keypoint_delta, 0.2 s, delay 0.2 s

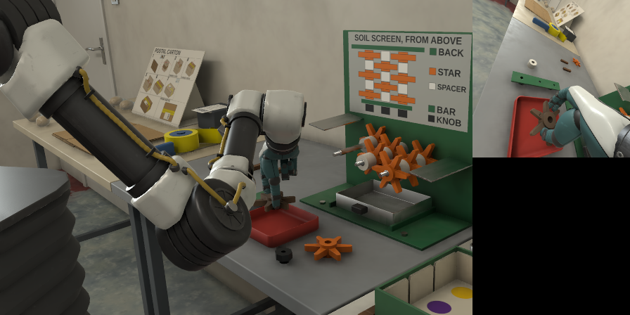R 42 407 1020, 0 100 0, -9 0 100, 40, tips 15 19 124, 23 74 125, 7 74 125, -10 42 56, -22 42 51. Base. Camera 480, -2 30 95, 100 8 0

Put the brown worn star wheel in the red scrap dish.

R500515500501501514504501485t501521495i500490498m499490497r500499500l500500500 B500500500
